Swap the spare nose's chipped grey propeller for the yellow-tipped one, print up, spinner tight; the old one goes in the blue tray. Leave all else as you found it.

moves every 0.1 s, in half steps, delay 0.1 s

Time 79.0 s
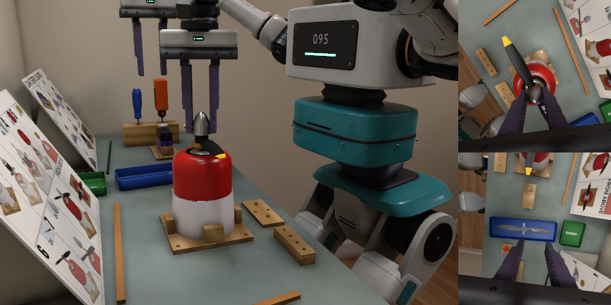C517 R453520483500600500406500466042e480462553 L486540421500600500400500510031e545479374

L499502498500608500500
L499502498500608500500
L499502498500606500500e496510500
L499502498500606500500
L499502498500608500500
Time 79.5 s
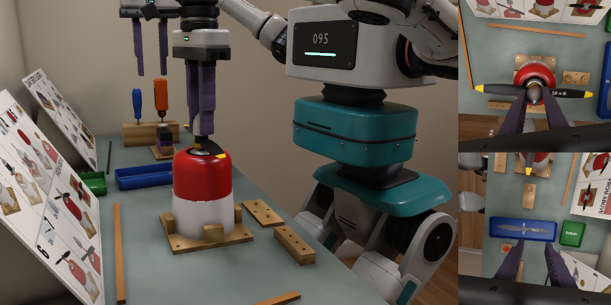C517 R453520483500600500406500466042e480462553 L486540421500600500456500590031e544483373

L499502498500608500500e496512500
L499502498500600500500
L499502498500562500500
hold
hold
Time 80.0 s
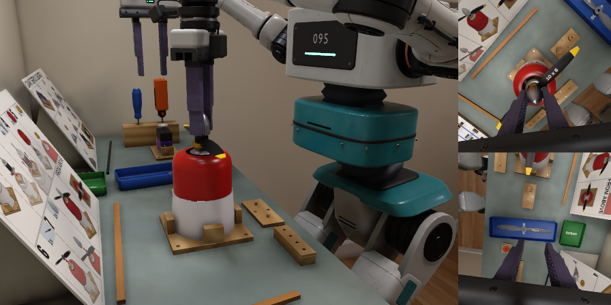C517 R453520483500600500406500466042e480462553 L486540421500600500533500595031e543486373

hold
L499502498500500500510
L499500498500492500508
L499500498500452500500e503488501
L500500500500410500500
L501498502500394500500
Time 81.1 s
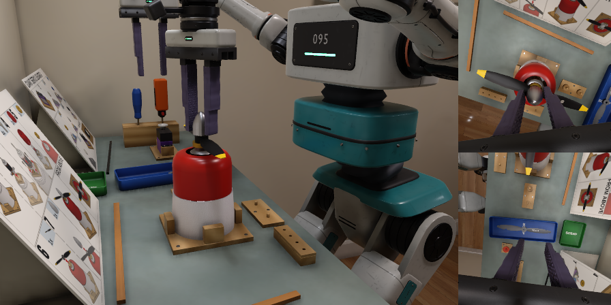C517 R453520483500600500406500466042e480462553 L486540421500600500413500549039e544481373

L500500500500390500500e504484503
L500500500500390500500
L500500500500390500500e503482505
L500500500500392500500
L500500500500392500500e504478507
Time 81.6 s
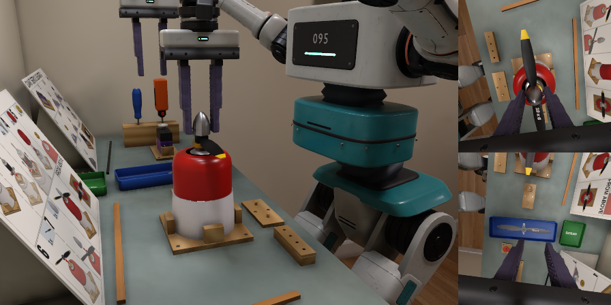C517 R453520483500600500406500466042e480461553 L486540421500600500409499458039e545478374

L500500500500390500500
L500500500500390500500
L500500500502390499500e505480509
L501500502502390499500
L501498502500390500500
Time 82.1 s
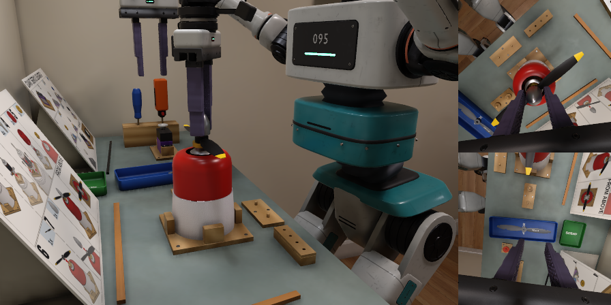C517 R453520483500600500406500466042e480462553 L486540421500600500490500400039e547472376

L500500500500390500500e506476511
L500500500500390500500
L500500500500390500500
L500500500500392500500e507474512
L500500500500392500500
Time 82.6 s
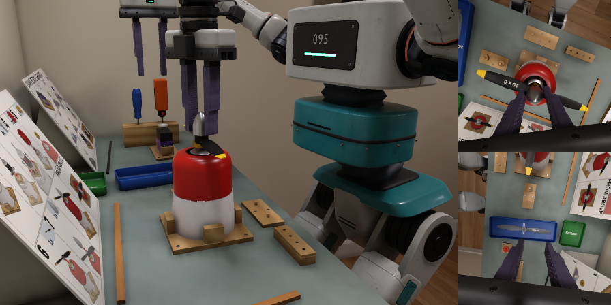C517 R453520483500600500406500465042e480462553 L486540421500600500587500450039e548465379

L500500500500390500500
L500500500500390500500e507474517
L500498500500390500500
L501498502500390500500e509472520
L500500500500398500500
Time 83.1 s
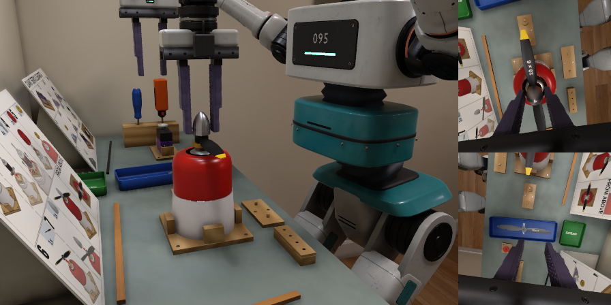C517 R453520483500600500406500466042e480461553 L486540421500600500591500541039e550459383

L500500500500438500500
L500500500500478500500
hold
L500500500500500500461
hold
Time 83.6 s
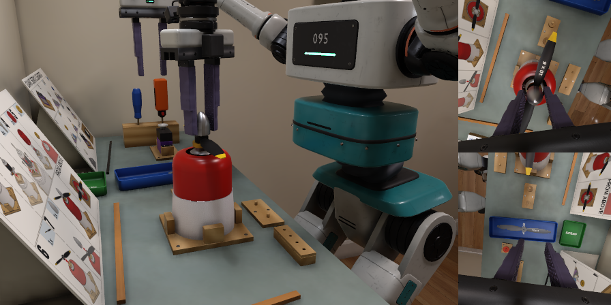C517 R453520483500600500406500466042e480462553 L486540421501600500569500573039e550456386

hold
hold
L500500500500510500500
L500500500500548500500e500508491
L500500500501588502500
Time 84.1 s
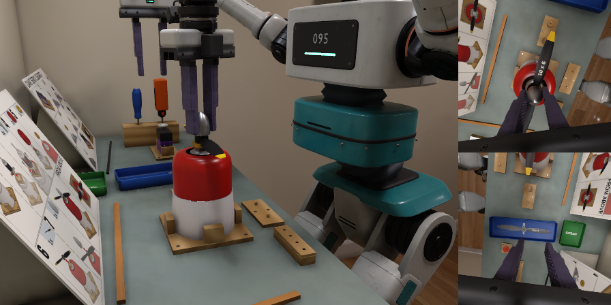C517 R453520483500600500406500466042e480462553 L486540421501600500574500567031e550456385

L500500500501606502500
L500500500500608500500e495524482
L500500500500610500500
L500500500500610500500e496524484
L499500498500610500500
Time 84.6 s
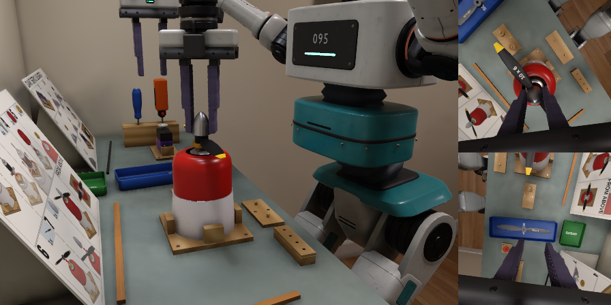C517 R453520483500600500406500466042e480462553 L486540421500600500593500464031e549464380

L499500498500610500500e494524485
L499500498500610500500
L499500498500610500500e494522489
L499500498502610499500
L499500498502610499500e495520491
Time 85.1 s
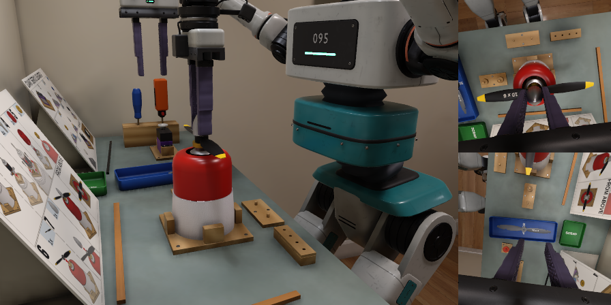C517 R453520483500600500406500466042e480461553 L486540421500600500515500401031e547471376

L499500498500608500500
L499500498500608500500
L499500498500610500500e497516495
L499500498500610500500
L499500498500610500500
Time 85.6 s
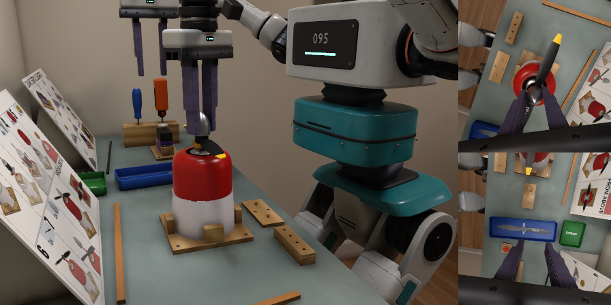C517 R453520483500600500406500466042e480461553 L486540421500600500429500429031e546475375

L499500498500610500500e497518495
L499500498502610499500
L499500498502610499500e496514497
L499500498500610500500
L499500498500610500500
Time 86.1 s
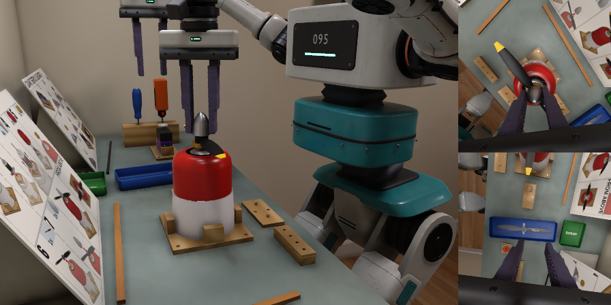C517 R453520483500600500406500466042e480462553 L486540421500600500403500526031e545480374

L499500498500610500500e496512497
L499500498500610500500
L499500498500610500500
L499500498500610500500e497512499
L499500498500610500500
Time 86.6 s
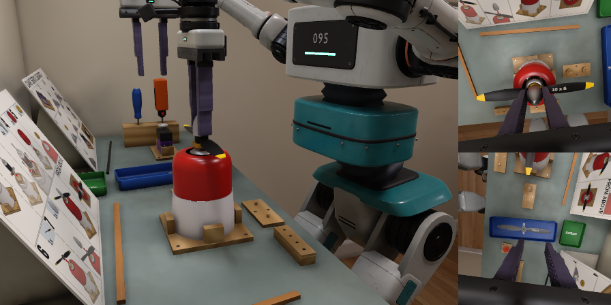C517 R453520483500600500406500466042e480461553 L486540421500600500484500599031e543485373

L499500498500602500500
L499500498500564500500e500502500
hold
hold
L499500498500500500500
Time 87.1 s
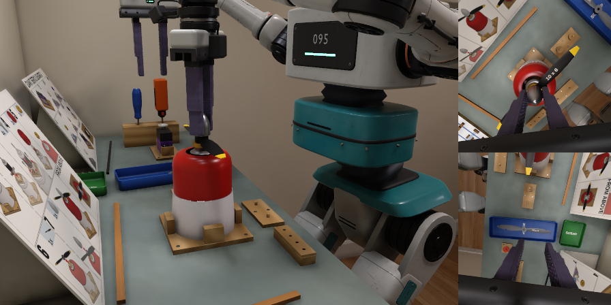C517 R453520483500600500406500466042e480462553 L486540421500600500533500594031e543486373

hold
L499500498500500500510
L499500498500498500508
hold
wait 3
L501502502500492500500
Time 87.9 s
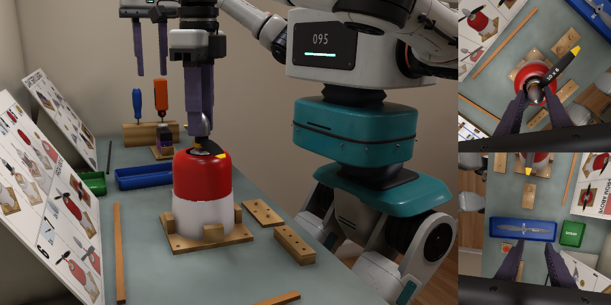C517 R453520483500600500406500466042e480462553 L486540421500600500532500595039e543486373

L501502502500454500500
L501500502500414500500
L500498500500394500500e504486500
L500500500500390500500
L500500500500390500500e504482503
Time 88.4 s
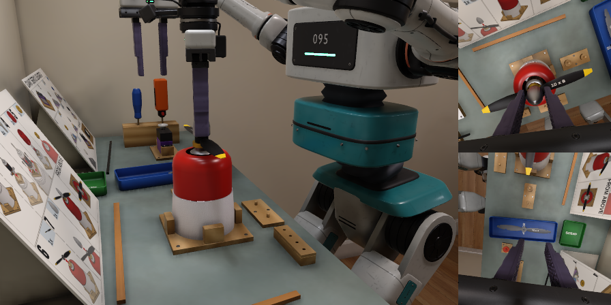C517 R453520483500600500406500466042e480462553 L486540421500600500478500598039e543485373

L500500500500390500500
L500498500500390500500
L500500500500390500500e504484503
L500500500500390500500
L500500500500390500500
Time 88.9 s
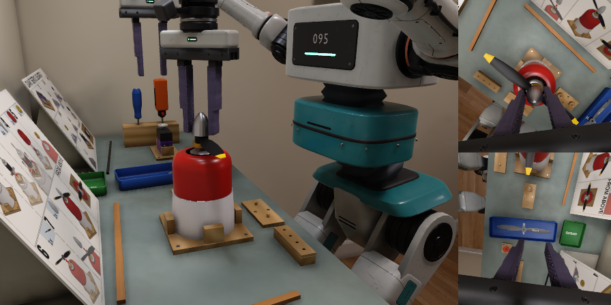C517 R453520483500600500406500466042e480462553 L486540421500600500405500530039e544481374

L500500500500390500500e503482505
L500500500500390500500
L500500500499390498500
L500500500500390500500e504480507
L500500500500392500500
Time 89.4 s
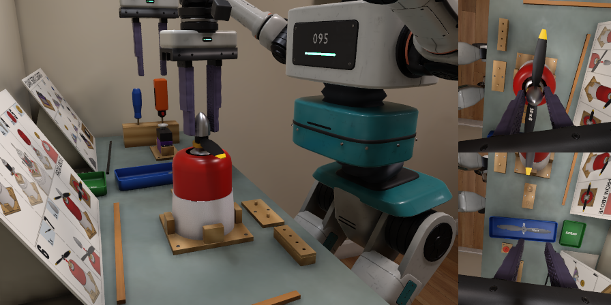C517 R453520483500600500406500466042e480462553 L486540421500600500426500432039e545477374

L501500502500392500500e506480506
L500500500500390500500
L500500500500390500500e505478509
L500500500500390500500
L500498500500390500500e506476511
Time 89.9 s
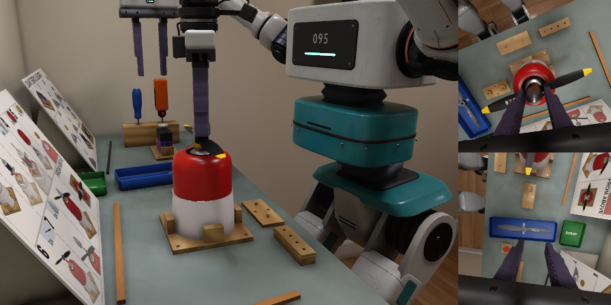C517 R453520483500600500406500466042e480462553 L486540421500600500521500402039e547471376

L500500500500390500500
L500500500500390500500e507474512
L500500500500390500500
L500498500501390502500e508474514
L500500500500392500500
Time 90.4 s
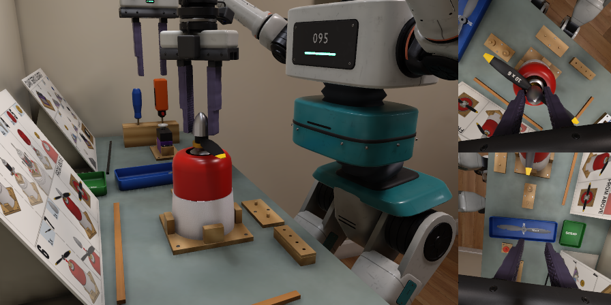C517 R453520483500600500406500466042e479461553 L486540421500600500595500470039e548464380

L500500500500392500500e508474519
L500500500500390500500
L503500501500398500500
L500500500500436500500
L500500500500478500500
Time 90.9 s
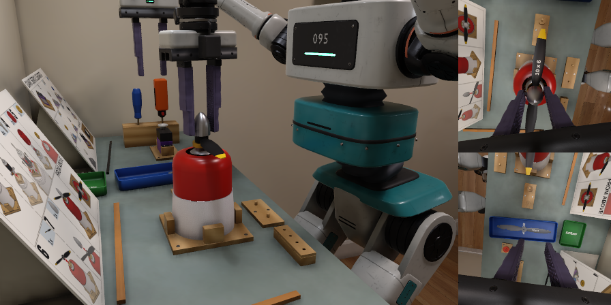C517 R453520483500600500406500466042e480462553 L486540421500600500576500565039e550457384

hold
L500500500500500500461
hold
hold
hold
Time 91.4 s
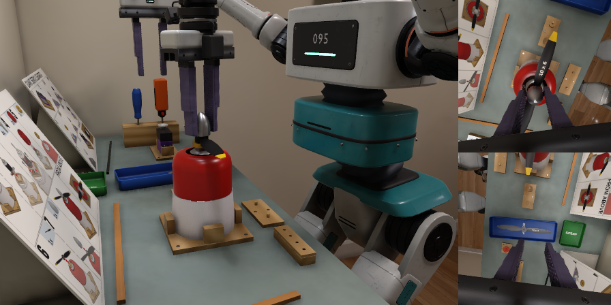C517 R453520483500600500406500466042e480462553 L486540421501600500569500573031e550457385

hold
hold
L500500500500508500500e502496504
L500500500501548502500e499506494
L500500500501590502500
L500500500500606500500
